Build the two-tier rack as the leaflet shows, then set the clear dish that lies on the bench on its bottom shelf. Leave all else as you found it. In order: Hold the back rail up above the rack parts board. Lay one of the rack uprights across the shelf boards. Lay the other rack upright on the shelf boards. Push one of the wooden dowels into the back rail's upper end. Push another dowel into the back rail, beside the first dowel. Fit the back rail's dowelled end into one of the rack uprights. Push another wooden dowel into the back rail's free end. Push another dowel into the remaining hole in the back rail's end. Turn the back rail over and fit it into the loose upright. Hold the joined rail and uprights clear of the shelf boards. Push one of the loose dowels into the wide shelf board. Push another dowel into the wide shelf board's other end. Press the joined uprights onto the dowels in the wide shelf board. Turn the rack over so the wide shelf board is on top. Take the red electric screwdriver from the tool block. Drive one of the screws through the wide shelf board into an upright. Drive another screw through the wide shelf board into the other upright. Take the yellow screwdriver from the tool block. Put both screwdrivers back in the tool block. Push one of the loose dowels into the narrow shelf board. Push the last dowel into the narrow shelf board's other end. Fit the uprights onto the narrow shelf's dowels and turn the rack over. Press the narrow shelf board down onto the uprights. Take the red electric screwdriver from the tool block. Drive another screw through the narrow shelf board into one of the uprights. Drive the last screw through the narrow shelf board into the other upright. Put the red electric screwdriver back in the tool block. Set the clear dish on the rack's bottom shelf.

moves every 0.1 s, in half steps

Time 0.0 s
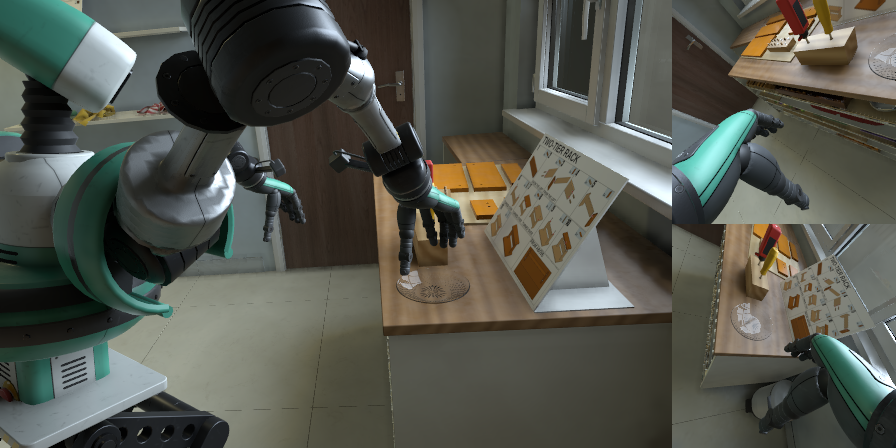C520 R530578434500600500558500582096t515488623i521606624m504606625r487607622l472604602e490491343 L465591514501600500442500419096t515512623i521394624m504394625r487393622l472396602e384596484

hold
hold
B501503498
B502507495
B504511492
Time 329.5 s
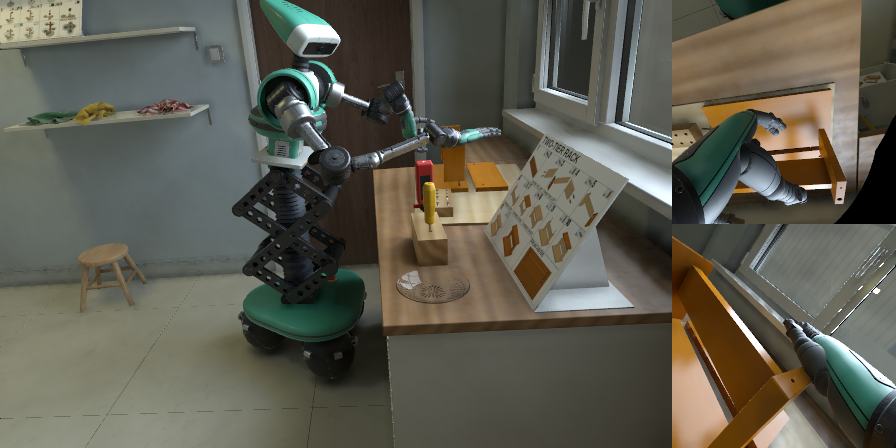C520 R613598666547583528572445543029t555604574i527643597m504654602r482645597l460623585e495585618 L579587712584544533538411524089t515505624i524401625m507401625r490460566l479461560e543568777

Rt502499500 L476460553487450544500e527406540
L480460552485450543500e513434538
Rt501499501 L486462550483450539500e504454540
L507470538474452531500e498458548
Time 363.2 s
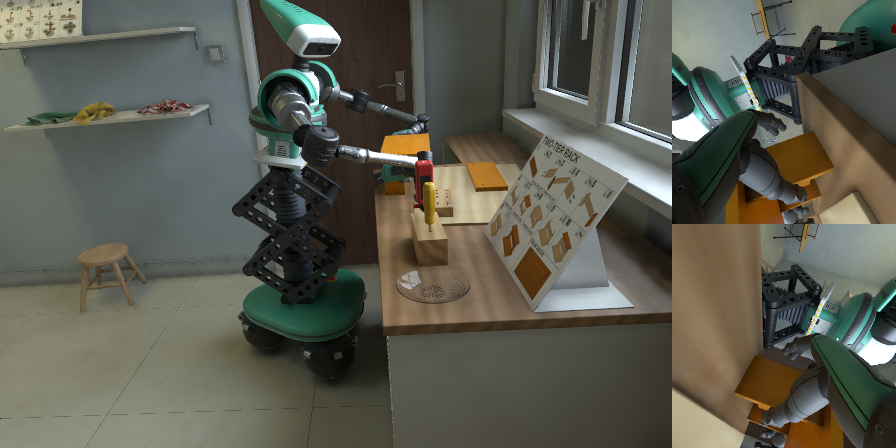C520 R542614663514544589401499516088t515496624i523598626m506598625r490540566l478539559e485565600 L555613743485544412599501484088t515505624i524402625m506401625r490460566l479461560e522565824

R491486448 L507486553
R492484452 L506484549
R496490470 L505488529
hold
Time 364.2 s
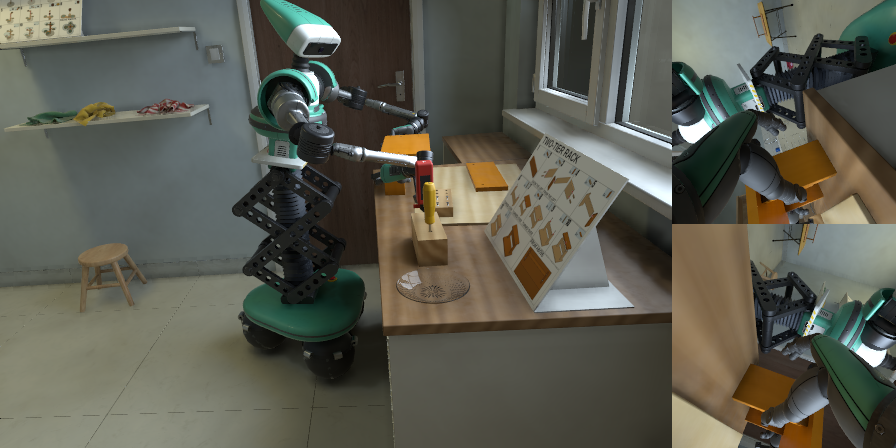C520 R541611655514544589401499516088t515496624i523598626m506598625r490540566l478539559e482562597 L556610752485544412599501484088t515505624i524402625m506401625r490460566l479461560e519562827

R500464500e492478509 L500464500499500498500e491482492
R497450500e492470512 L497450500e488470489
R496444501e492468512 L496446501e490468490
R498448501e493466511 L498448501e492466491
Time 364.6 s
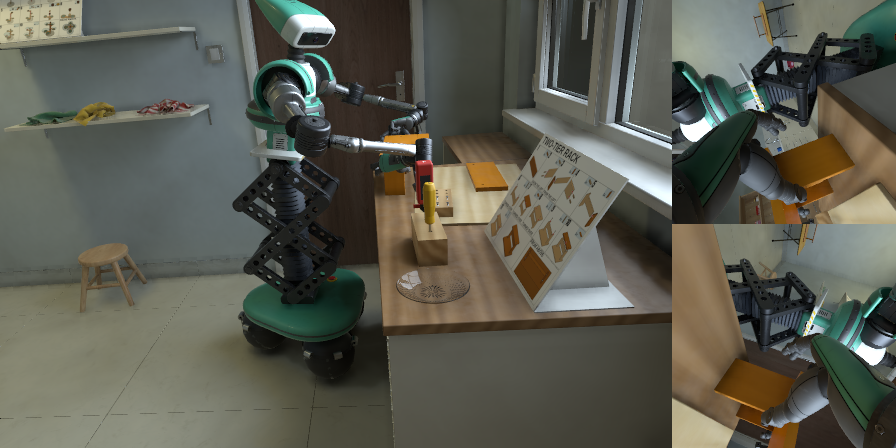C520 R541601655514544589401500516088t515496624i523598626m506598625r490540566l478539559e481557599 L556600752485544411599500484088t515505624i524402625m506401625r490460566l479461560e517557825

R501458502e496466511 L502458499e494466489
R502464499e497468513 L502464499e496468488
R500462500e497468513 L500462500e494468489
R500460500e497466513 L498460501e494468489
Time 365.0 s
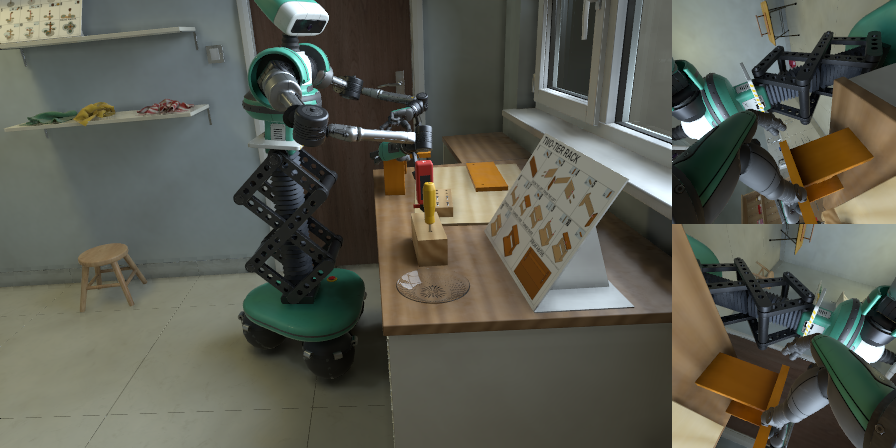C520 R541592655514544589401500516088t515496624i523598626m506598625r490540566l478539559e480549602 L556591752485544411599500484088t515505624i524402625m506401625r490460566l479461560e516550823

R498460501e497466513 L497460500e494466489
R500464500e498468514 L500464500501500502500e494468487
R500476500e500472516 L500476500e497474484
R500492500501500502500e500488510 Le498490488
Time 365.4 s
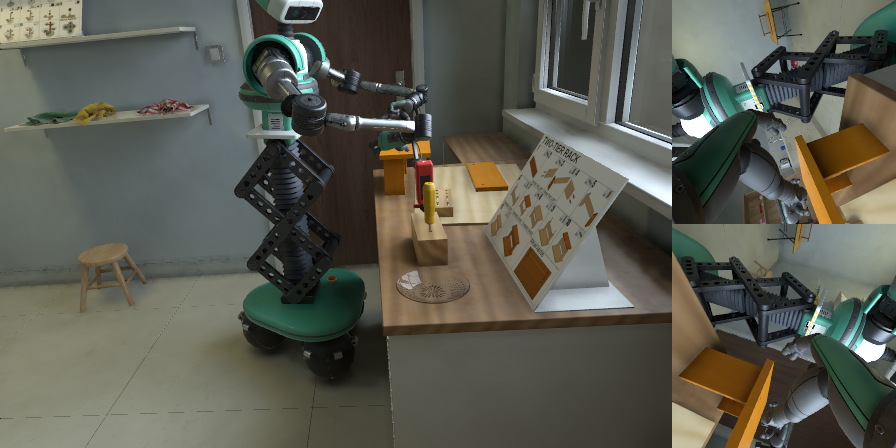C520 R541585655514544589401500516088t515496624i523598626m506598625r490540566l478539559e480543605 L556584752485544412599501484088t515505624i524402625m506401625r490460566l479461560e514543821

Re501500504
hold
hold
hold
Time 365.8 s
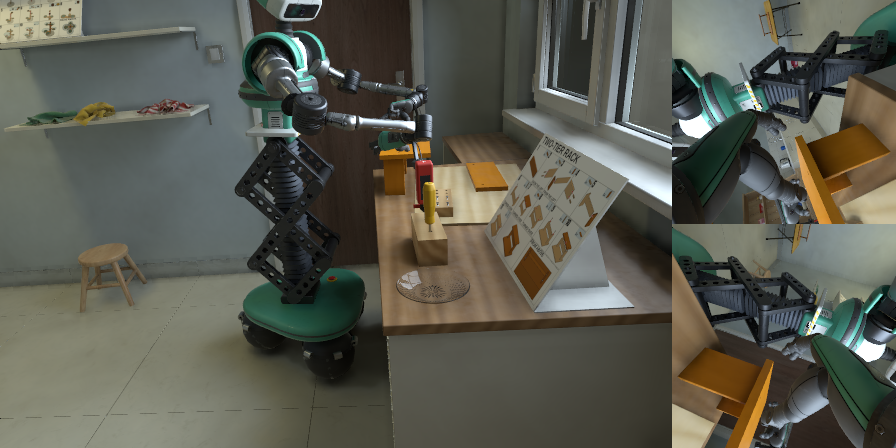C520 R541585655513544589401499516088t515496624i523598626m506598625r490540566l478539559e480543605 L556584752485544412599501484088t515505624i524402625m506401625r490460566l479461560e514543820

R520480502506514498500 L509474518501494492500
R539462504513528494500 L520452538505486483500
R556448506519538492500 L527434553507482477500
R565442507521546491500 L529426559506480472500
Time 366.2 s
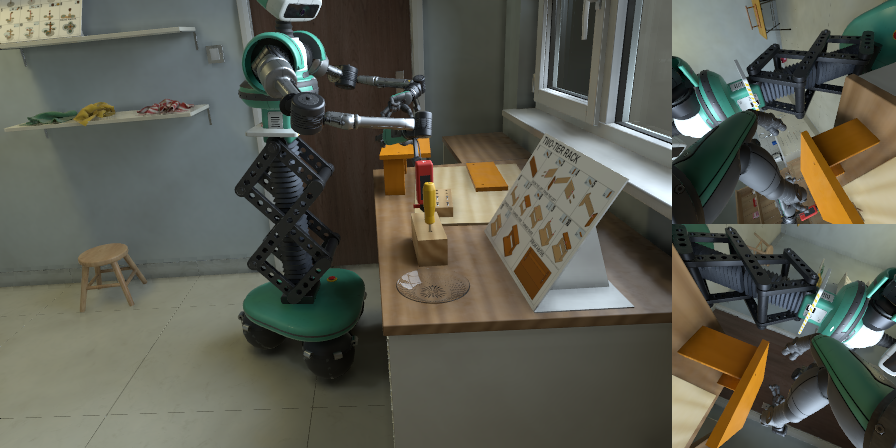C520 R549578656530536588405500532088t515496624i523598626m506598625r490540566l478539559e478542605 L560576758497548412599491492088t515505624i524402625m506401625r490460566l479461560e511537827

R573434505524552491500 L534416565506476469500
R578428501527556492500 L537412568506474467500
R578426489529558495500 L537416568508476468500
R577424471530558499500 L535422562507478471500
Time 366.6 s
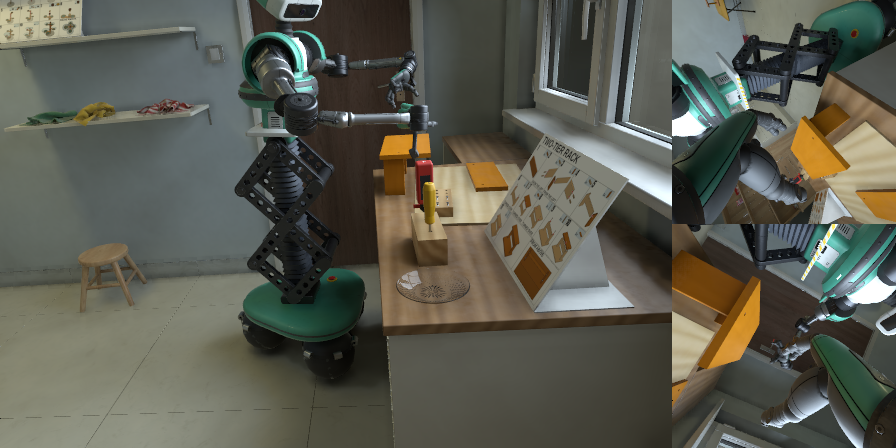C520 R567563655564518575425495566088t515496624i523598626m506598625r490540566l478539559e474542602 L569559772524549417594468508088t515505624i524402625m506401625r490460566l479461560e502526837

R577422459531558503500 L531428555506480472500
R575422453531560506500 L527436550506482475500
R567430443530560509500 L524444545505484478500
R560436437532556511500 L521452539503486482500
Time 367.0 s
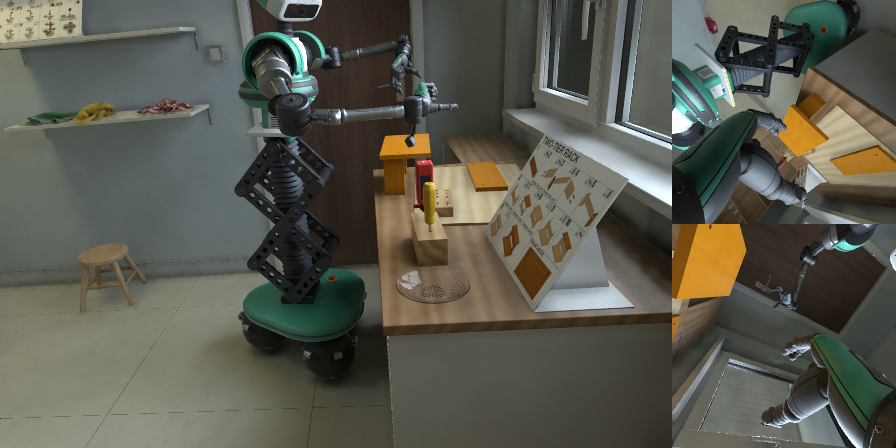C520 R583547644589509544459475588088t515496624i523598626m506598625r490540566l479539559e469542601 L576545783544546423585451519088t515505624i524402625m506401625r490460566l479461560e496518841

R551446426533554515500 L513470523501490489500
R544456421533554519500
R539462417533554522500
R532468418533552525500
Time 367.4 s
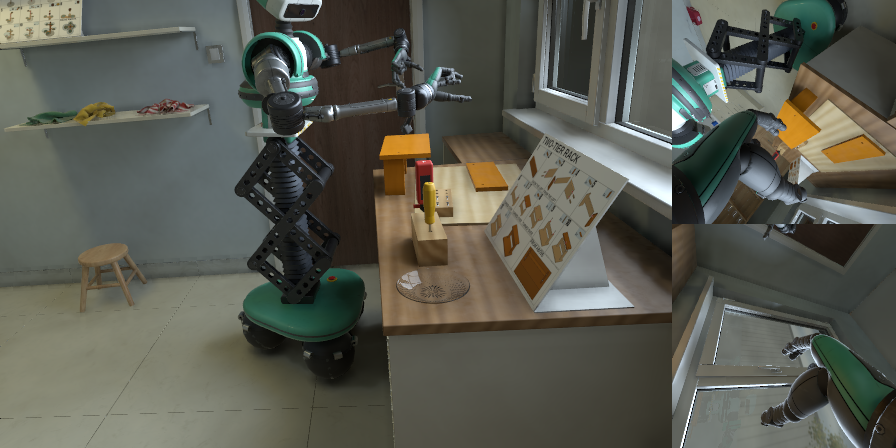C520 R593537626598516510499451587088t515496624i523598626m506598625r490540566l479539559e464540598 L578541786550544426581446523088t515505624i524402625m506402625r490460566l479461560e494516842

R520482420533550528500 L498500501
R509496421532546531500
R500506426533544535500
R496510431533542535500
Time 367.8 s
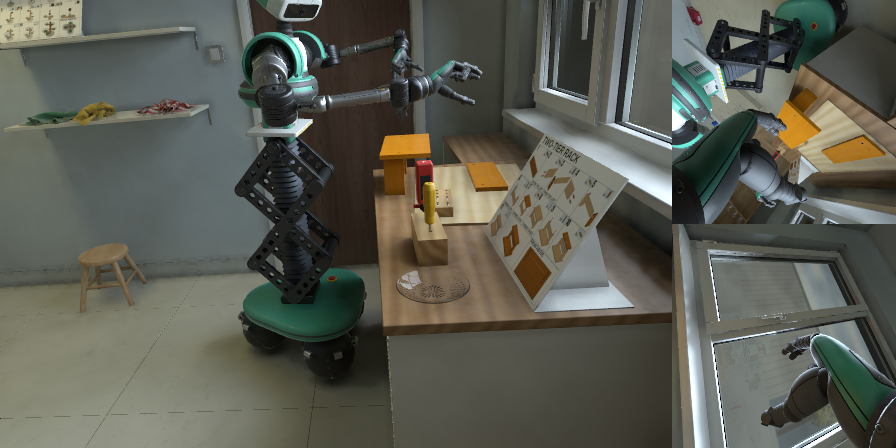C520 R596537609591539484538437567088t515496624i523598626m506598625r490540566l478539559e460532595 L578541787550544426581446523088t515505624i524402625m506402625r490460566l479461560e494516842

R489514445528536531500
R482516458524528530500
R476518468521524529500
R468524467522526531500e482454494
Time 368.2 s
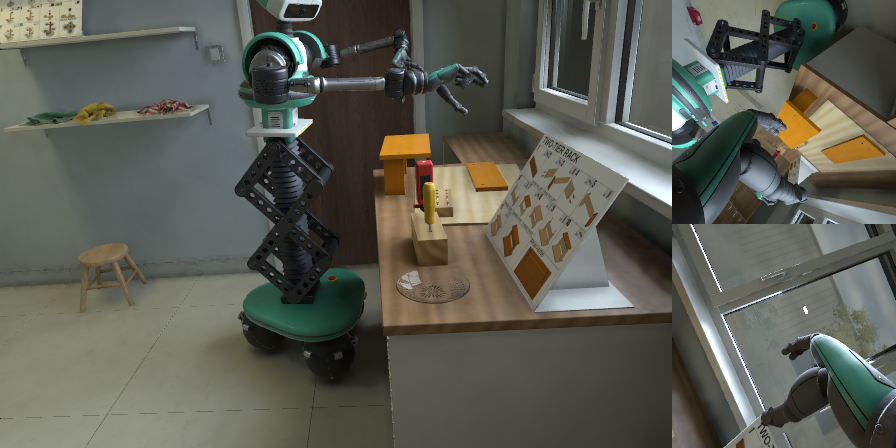C520 R592541599575561475565438543088t515496624i523598626m506598625r490540566l478539559e457518592 L578542787550544426581447523088t515505624i524402625m506402625r490460566l479461560e494516842

R461536470526526536500
R451542478529524543500
R445538483529526546500
R436538497529522549500
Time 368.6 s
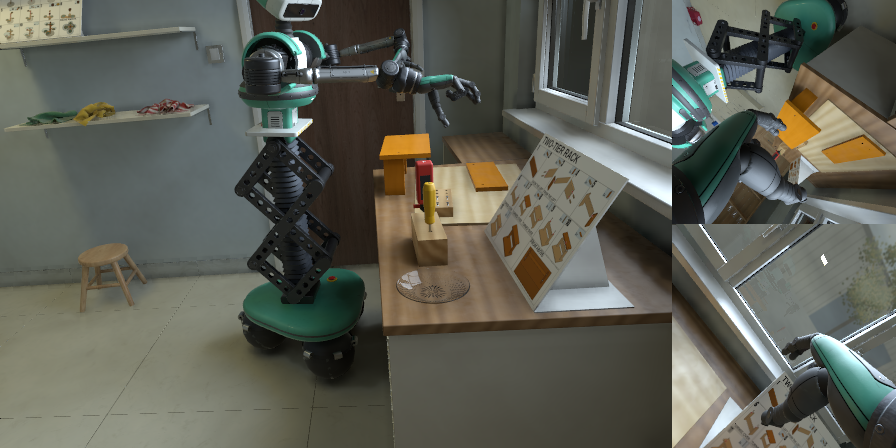C520 R581550593549584478587454517088t515496624i523598626m506598625r490540566l479539559e453513591 L578541786550544426581447523088t515505624i524402625m506402625r490460566l479461560e494516842

R431534510528518547500
R431528517525514544500
R436524516523514541500
R442522514519512536500
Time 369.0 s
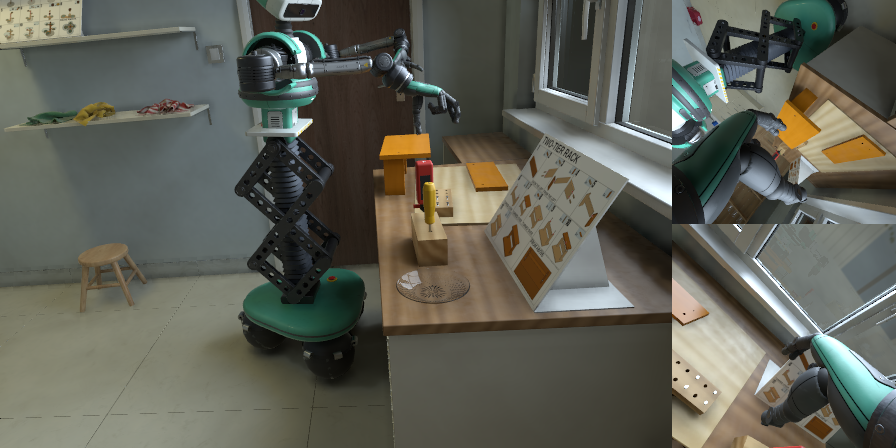C520 R565557597517598491598483500088t515496624i523598626m506598625r490540566l479539559e449511591 L578541787550544426581447523088t515505624i524402625m506402625r490460566l479461560e494516842

R448520511518510532500
R463514509513508523500
R484506505507504512500
hold
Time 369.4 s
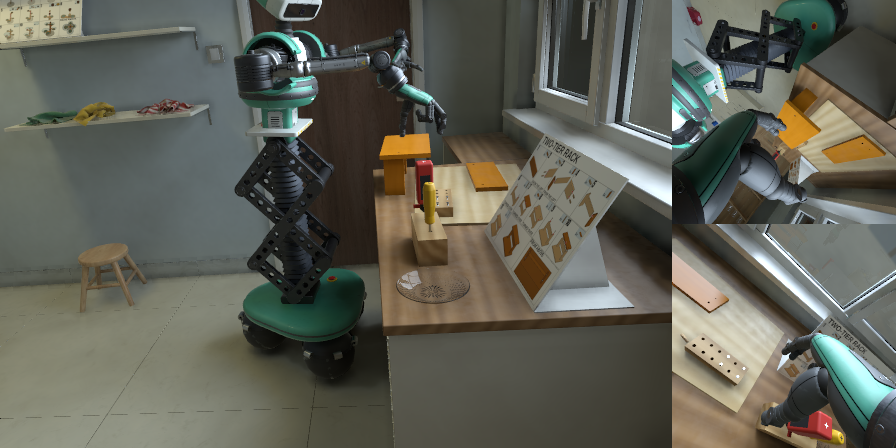C520 R557561599501600500600499494088t515496624i523598626m506598625r490540566l479539559e448511591 L578541787550544426581447523088t515505624i524402625m506402625r490460566l479461560e494516842

hold
hold
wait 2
R502500499
hold
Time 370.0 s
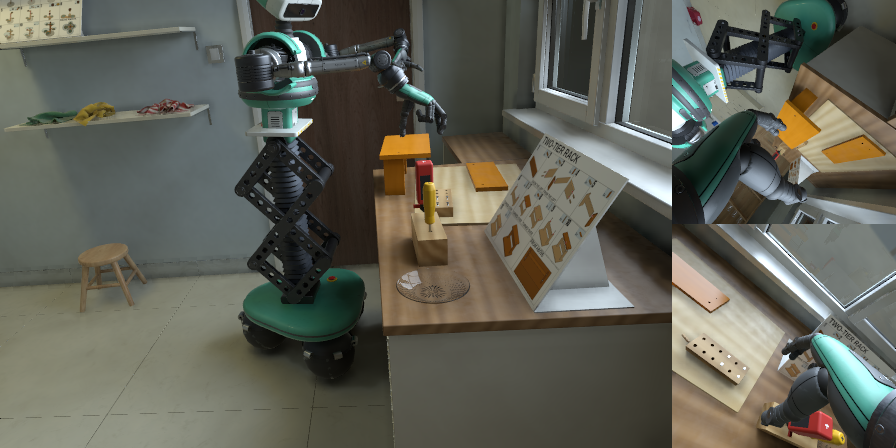C520 R557561599500600500600500494088t515496624i523598626m506598625r490540566l479539559e448511591 L578541787550544426581447523088t515505624i524402625m506402625r490460566l479461560e494516842

R502500499
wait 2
B500499500
B500493500
B500482500
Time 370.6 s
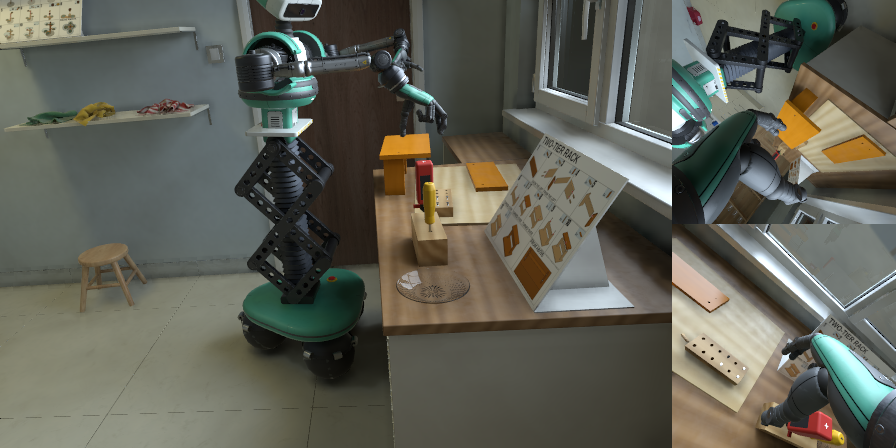C520 R557561598500600500600500494088t515496624i523598626m506598625r490540566l479539559e448511590 L578542786550544425581447523088t515505624i524402625m506402625r490460566l479461560e494516841

B500469500
B500458500
B500452499
B501450499
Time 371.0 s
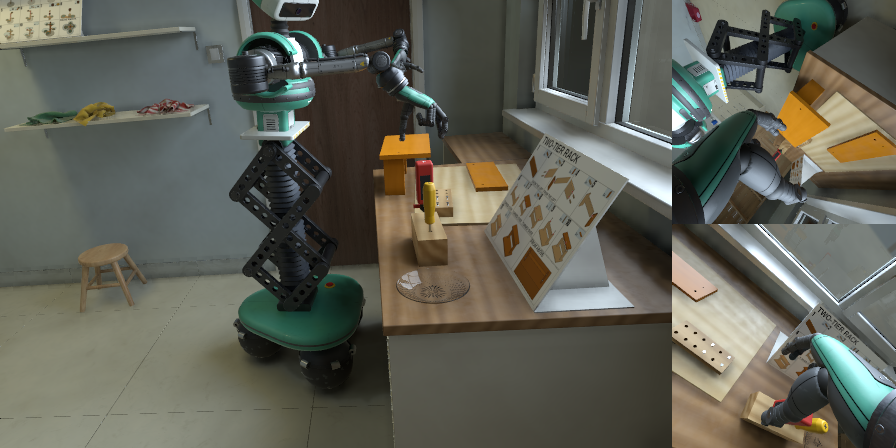C520 R554561581500600500600500494088t515496624i523598626m506598625r490540566l479539559e446511574 L575541769550544425581447522088t515505624i524402625m506402625r490460566l479461560e491516825

B501453500
B500459500
B500469499
B500482500
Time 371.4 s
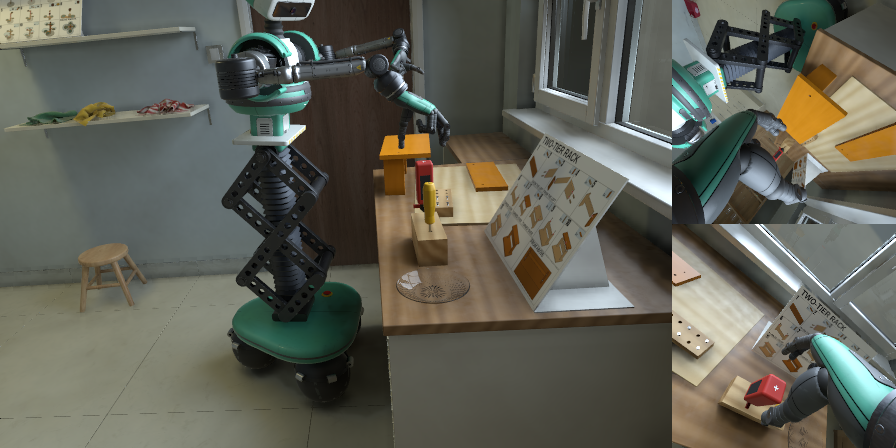C520 R551561563500600500600500494088t515496624i523598626m506598625r490540566l479539559e443511557 L573541751550545426581446522088t515505624i524402625m506402625r490460566l479461560e489516808

hold
hold
hold
hold
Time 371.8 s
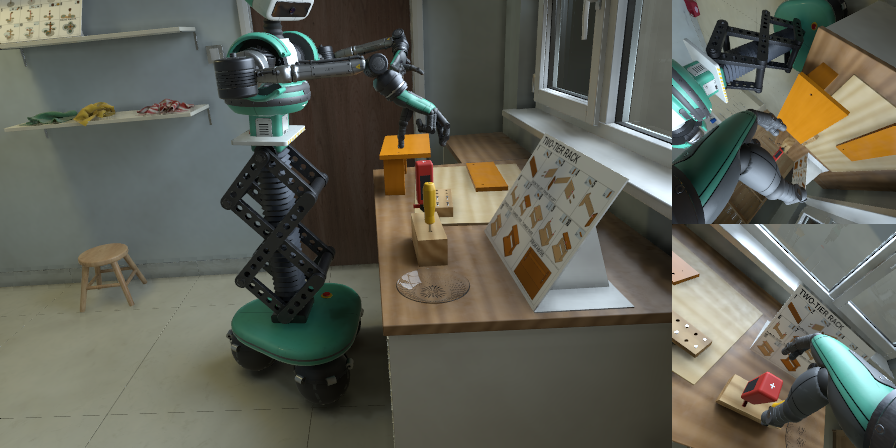C520 R551560563500600500600500494088t515496624i523598626m506598625r490540566l479539559e443511555 L572542751550544425581447523088t515505624i524402625m506402625r490460566l479461560e488516806

hold
hold
Rt500499500i500501500r500500501
Rt500497500i499503500m499502500r500497510l501498503
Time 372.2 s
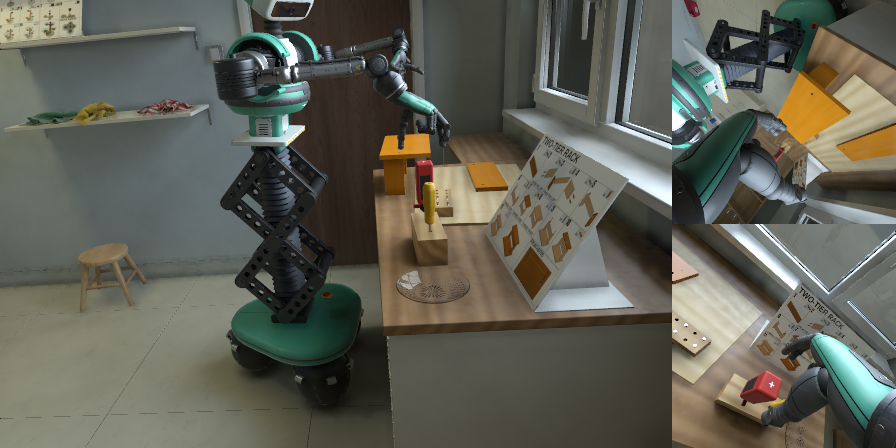C520 R551561562500600500600500494088t515495624i523598626m506598625r490540566l479539559e443511555 L572541750550545426581446522088t515505624i524402625m506402625r490460566l479461560e488516806

Rt500494499i498506499m499505500r498509538l501499523
Rt500494499i498506499m498507500r497537553l498520545
Rm498506500r496564541l491555541
Rt500498499r499552516l492559518
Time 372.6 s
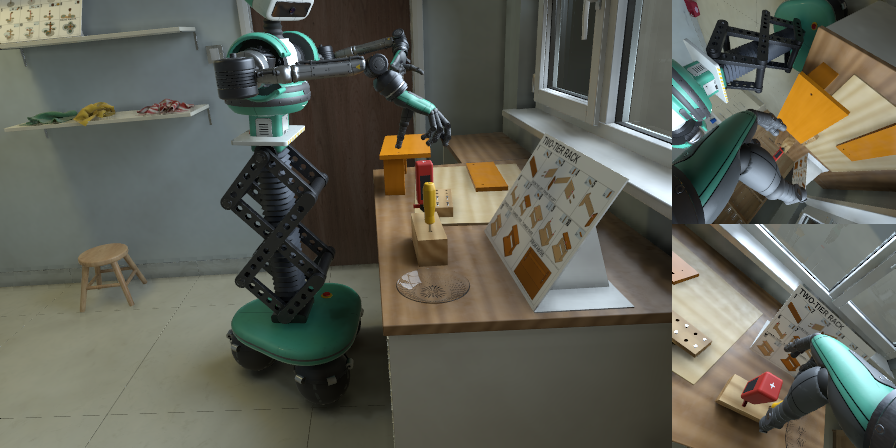C520 R551561563500600500600500494096t515489623i521605624m504605625r487575622l476561607e443511555 L572541751550544425581447522088t515505624i524402625m506402625r490460566l479461560e488516806

Rm500501500r501530500l496537498
Rt500499500r501512498l501515495
Rl501507496
Rr500502499l500506497
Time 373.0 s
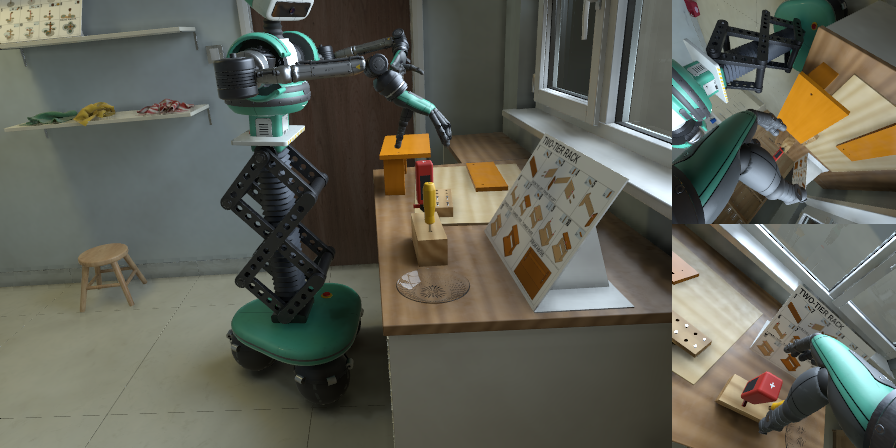C520 R551561563500600500600500494096t515487623i521604625m504606625r488606622l473600604e443511555 L572542751550544425581447522088t515505624i524402625m506402625r490460566l479461560e488516806

hold
hold
hold
hold
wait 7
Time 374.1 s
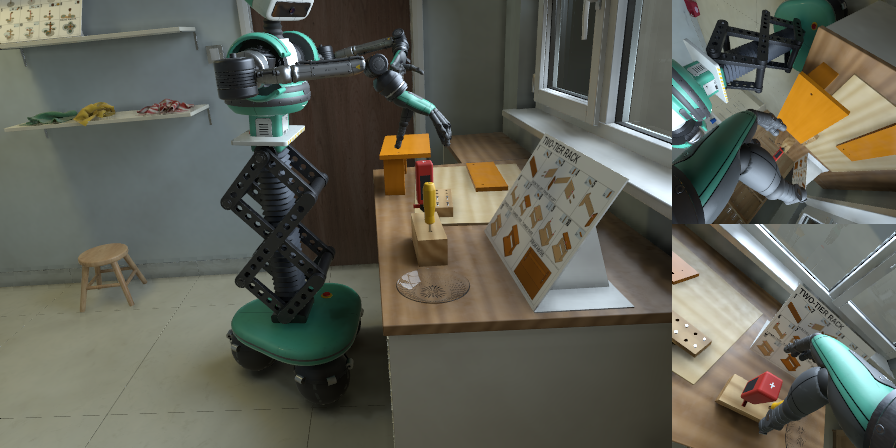C520 R551561563500600500600500494096t515488623i521604625m504606625r488607622l472605602e443511555 L572541751550544425581447522088t515505624i524402625m506402625r490460566l479461560e488516806

R502528499500498500500t500507502i500498501m500498500r500498500l500498501
R506556498t500512502i500492501m500492500r500492500l500494503
R504572499500498500500t500515501i500488500m500488500r500488500l500492504
R502574499t500511500i500489500m500488500r500488500
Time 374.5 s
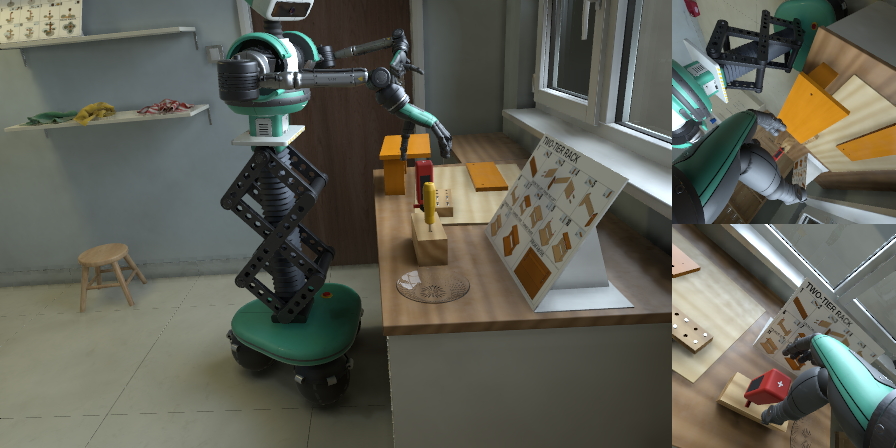C520 R552570563500600500600500495082t515500625i521595626m504598625r488598622l472599605e444513555 L572541751550544425581447522088t515505624i524402625m506402625r490460566l479461560e488516806

R499570498t500502500i499500500m500499500r500494500l500495502
R500562500t501521499i500489500m500493500r500495500l501494503
R500552500t500501500i500497500m500495500
R500544500t501514499i500493500m500494500
